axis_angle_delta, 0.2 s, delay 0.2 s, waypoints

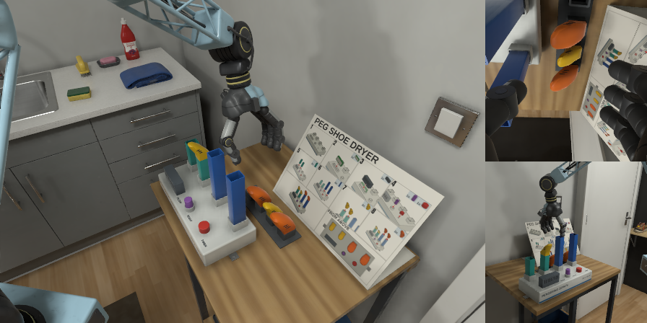R 607 -357 259, -17 -22 -96, 67 -74 5, 89, tips 0 -57 176, 30 54 178, 0 55 178, -30 55 178. Base. Camera -33 -448 753, 75 15 -64, 17 -99 -3

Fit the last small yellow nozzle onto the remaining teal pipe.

position: -1.6 -4.1 -8.4; rotation: 0.45 -0.78 -0.44 2.3; gripper: 8.9; thumb: 0.0 0.0 0.0; index: 0.0 0.0 0.0; middle: 0.0 -0.1 0.0; ring: 0.0 0.0 0.0
base: 0.0 0.0 0.0
